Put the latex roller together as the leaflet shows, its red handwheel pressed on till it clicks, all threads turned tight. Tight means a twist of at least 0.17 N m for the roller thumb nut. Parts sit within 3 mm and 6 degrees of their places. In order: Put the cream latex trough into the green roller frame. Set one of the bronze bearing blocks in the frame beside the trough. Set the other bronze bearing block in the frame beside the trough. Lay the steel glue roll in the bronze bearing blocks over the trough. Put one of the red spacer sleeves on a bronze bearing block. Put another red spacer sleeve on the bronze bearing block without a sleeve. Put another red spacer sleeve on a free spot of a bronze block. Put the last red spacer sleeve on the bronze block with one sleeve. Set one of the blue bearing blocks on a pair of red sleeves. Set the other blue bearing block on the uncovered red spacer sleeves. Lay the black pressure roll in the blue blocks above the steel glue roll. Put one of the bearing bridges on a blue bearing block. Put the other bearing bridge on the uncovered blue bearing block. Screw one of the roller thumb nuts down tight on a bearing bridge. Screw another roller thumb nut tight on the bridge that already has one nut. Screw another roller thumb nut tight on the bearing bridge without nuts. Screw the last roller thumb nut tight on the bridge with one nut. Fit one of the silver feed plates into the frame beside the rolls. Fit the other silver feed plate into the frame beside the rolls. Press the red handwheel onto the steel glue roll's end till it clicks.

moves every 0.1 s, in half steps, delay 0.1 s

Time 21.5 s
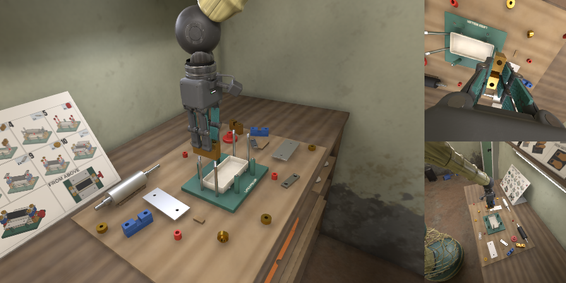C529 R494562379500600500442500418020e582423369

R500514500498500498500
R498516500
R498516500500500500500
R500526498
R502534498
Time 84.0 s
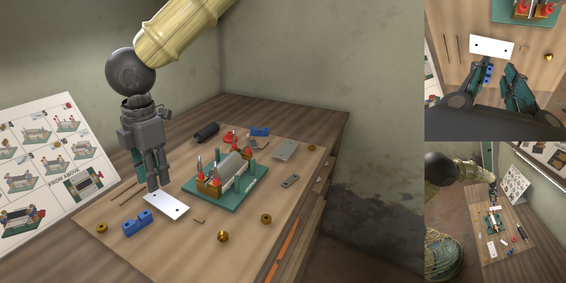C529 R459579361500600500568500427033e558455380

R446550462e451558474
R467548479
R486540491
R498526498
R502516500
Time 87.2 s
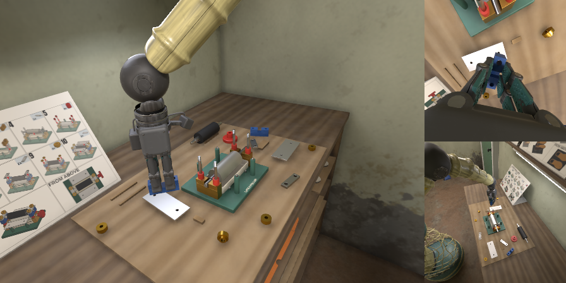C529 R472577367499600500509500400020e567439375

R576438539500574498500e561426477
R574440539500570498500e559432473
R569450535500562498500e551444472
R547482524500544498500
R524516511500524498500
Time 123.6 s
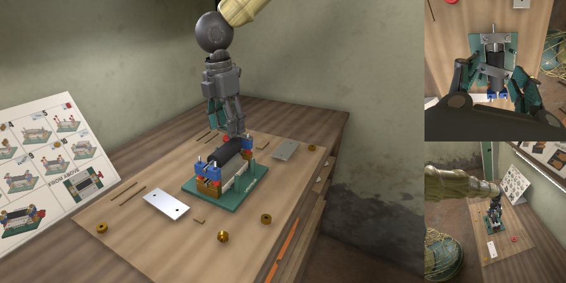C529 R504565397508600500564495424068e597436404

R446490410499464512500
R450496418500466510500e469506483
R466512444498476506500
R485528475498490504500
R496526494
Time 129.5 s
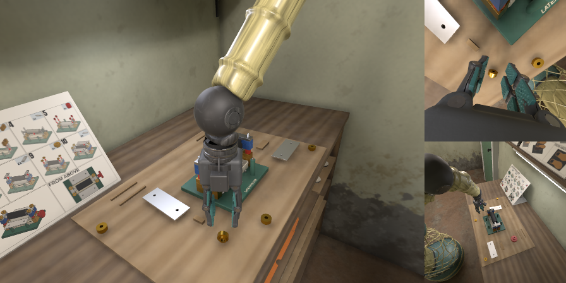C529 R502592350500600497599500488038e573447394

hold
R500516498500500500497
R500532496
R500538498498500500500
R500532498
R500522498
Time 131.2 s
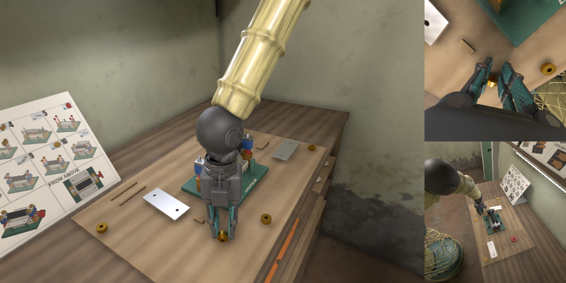C529 R502601350500600496599499488022e569452393

R500464498506500500500e514478495
R502458494526496499500e496464456
R501464486548490500500e470460413
R497478482564488501500e447472384
R497490482572488501500e431498379
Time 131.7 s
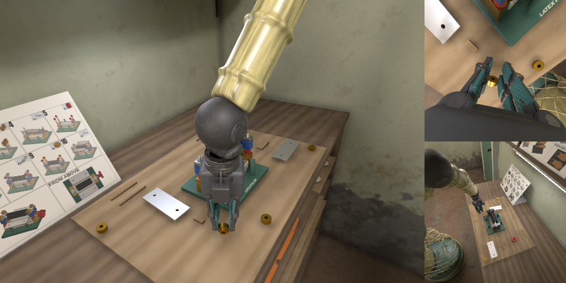C529 R502593348499598520600502493022e565444378

R499498482574486501500e425524385
R499502482574486501500e421548394
R499504482574486501500e420570406
R497502480574486501500e422582408
R499506480570486503500e431580395
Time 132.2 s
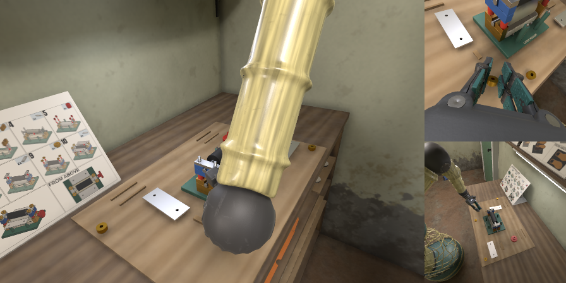C529 R502593344491564576600504508022e545458352

R499512480562488503500e440584409
R499518484544492502500e455576436
R500524492526494501500e470554455
R502522498512498501500
R502514498
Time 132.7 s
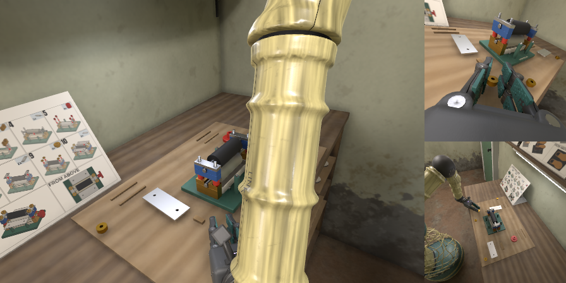C529 R501597341483528594598500517022e535474336

R500510500
R500508500
hold
hold
R500504500498500498512
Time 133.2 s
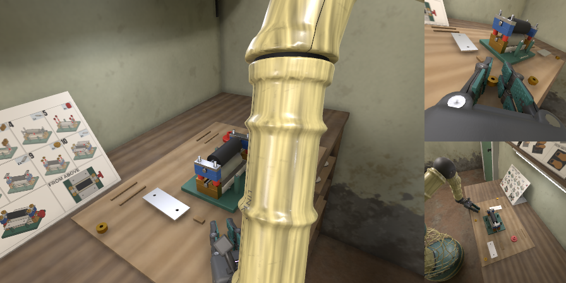C529 R501598341483527595599501517022e534475335

hold
hold
hold
hold
hold
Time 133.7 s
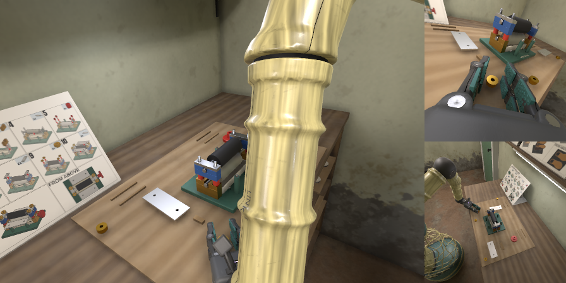C529 R501599341484528595599500517034e534475336

R500482500498500500500
R500466500492502502500e517466523
R500468502472510503500e529456571
R502480504452516504503e541456616
R500488508440522505500e552462642
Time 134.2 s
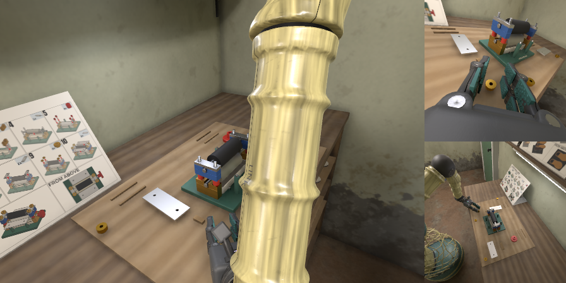C529 R501593341488541590599503512034e540466350

R500490506434522507500e562460635
R500492502434522507500e568444601
R500494500432524507500e573436579
R500494500430524507500e575442577
R498496502430524507503e574460587
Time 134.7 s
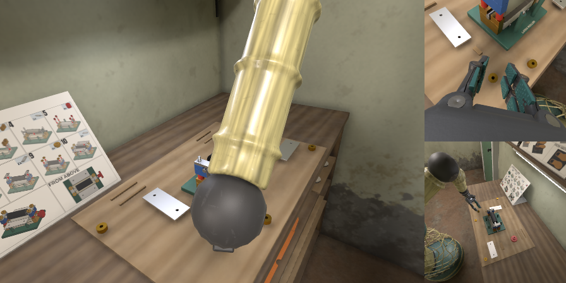C529 R501591341500586552599509486037e557453376

R498498502432522505500e571498611
R498502502440520505500
R498508502456514504500
R498516502472510503500
R498518498486504501500
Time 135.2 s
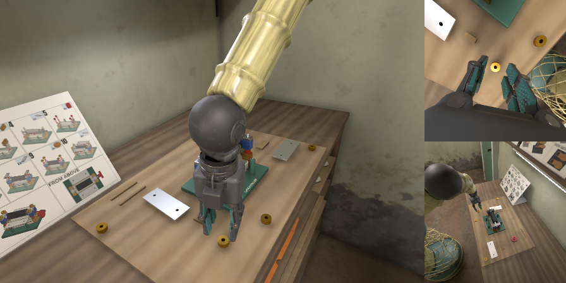C529 R501592342501600503594500467040e571458401

R500514498
R502508498
hold
R500500500
Re502506504
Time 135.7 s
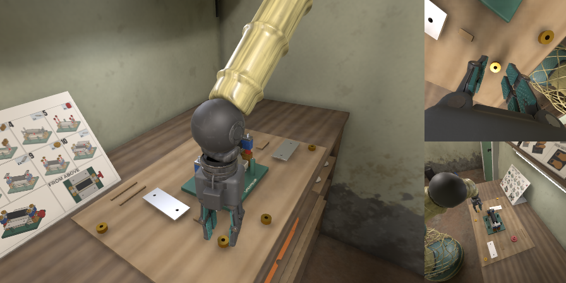C529 R501595342500600499594499466040e571460403

hold
hold
R500512498
R500524496
R500528498
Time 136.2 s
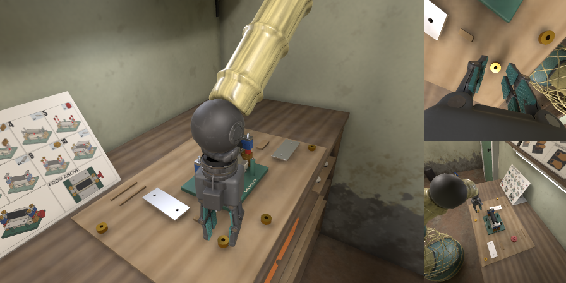C529 R501596342500600499594500466040e570461403

R500524500500502500500
R502516500
R500510498
hold
hold
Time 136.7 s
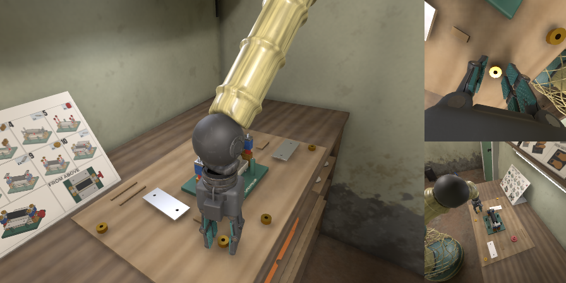C529 R501601341500600499594499465040e568463402

R500498500500500500470
hold
R500500500
hold
hold
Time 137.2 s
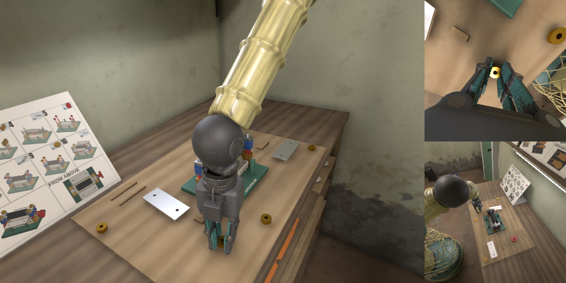C529 R501601341500600499594499465020e568463402

hold
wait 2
R502478500e510492504
R502452502502496500500e522480511
R499428518500476500500
R498416536500454500500
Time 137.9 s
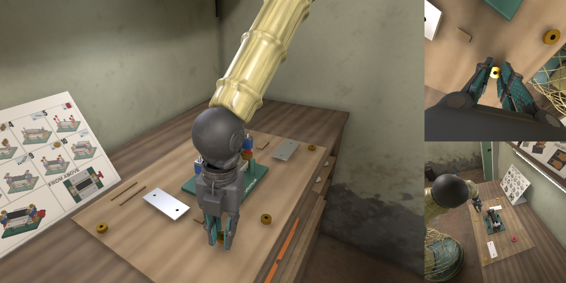C529 R501594342500600500595500469020e573460405

R496424552500436500500e562498555
R495438562500422500500e559516561
R495446566500416498500e555522559
R497448566500418498500e552520550
R497448564500416500500e550518546
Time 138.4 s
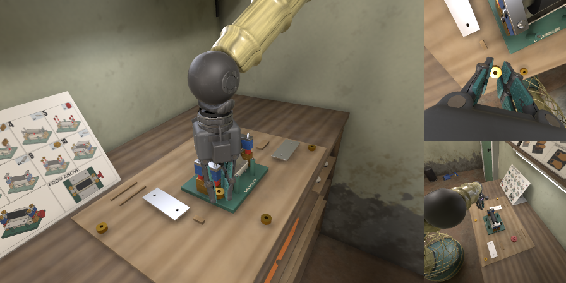C529 R500576358500600499594500535020e589462420

R497448562500416500500e546518540
R497452562502420500500e542518536
R496462556500428500500
R496488538500448500500
R497516520500472500500
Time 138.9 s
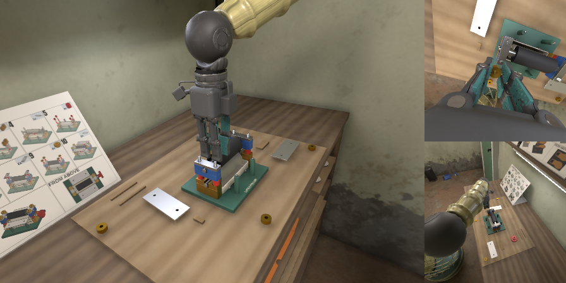C529 R499564374501600499547501588020e599467429

R498522508502490500500
R500516502
hold
hold
hold
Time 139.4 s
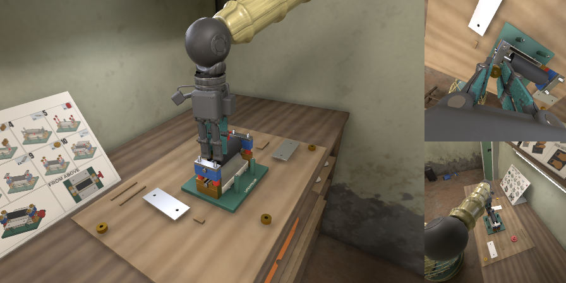C529 R499568376501600499540500592020e598469430

hold
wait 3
R500506498500498500500
R498512498
R498514498
R500512498
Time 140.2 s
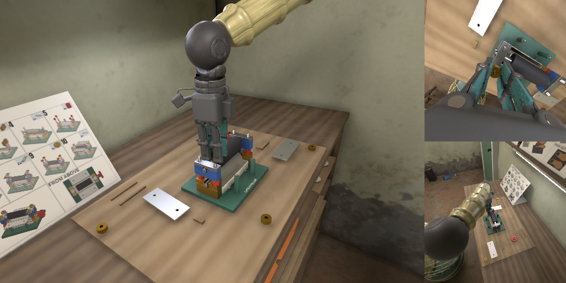C529 R498570376501600499539500592020e597470429

R502510498
R500510498e498510504
R498510498
R500510500
hold
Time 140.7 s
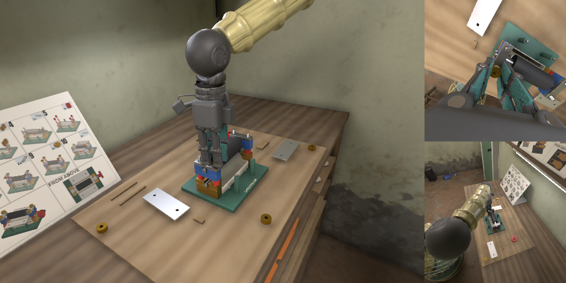C529 R498573375501600499539500592020e597471430

hold
R500504500500544500500
R500504500500588500500e497478488
R500504498500606500500
R500504500500606500500e495472482
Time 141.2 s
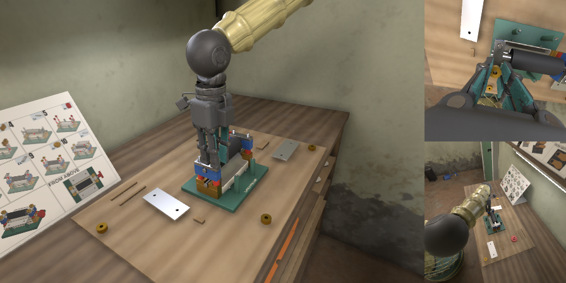C529 R498573375500600499580500560020e596467427

R500504500500606500500
R500504498500606498500e493468478
R500504498500606498500
R500504498500606500500e491466474
R500504498500608498500
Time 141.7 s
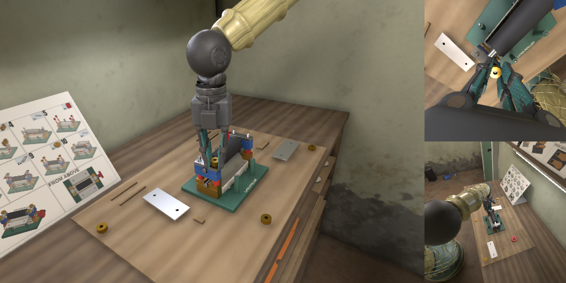C529 R499573375500600499594500466020e595458421

R500504498500610498500e488460463
R500504498500610498500
R500504498500610498500e484458457
R500504498500610498500
R500504498500612498500e480454447
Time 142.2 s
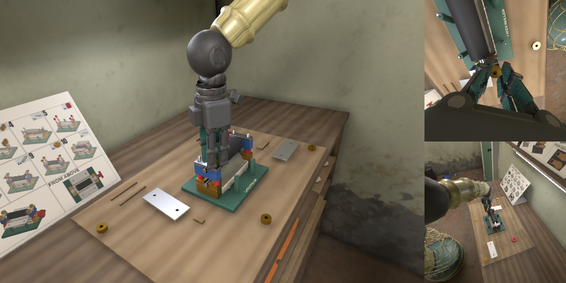C529 R499573375500600499518499402020e591446410

R500504498500612498500
R500504498500612498500e477456437
R500504498500612498500
R500504498500610498500e475460429
R500504498500610498500
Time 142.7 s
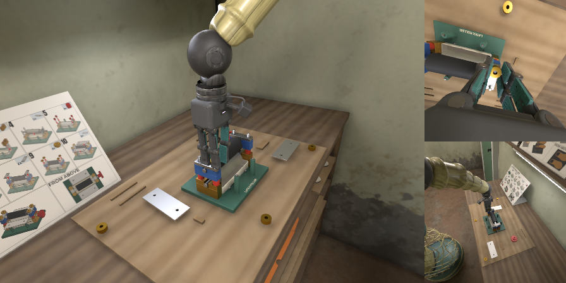C529 R499573376500600499424499435020e586434393

R500504498500610498500e471466421
R500504498500612498500
R500504498500612498500e470474415
R500504496500610498500
R500504498500610496500e468484412
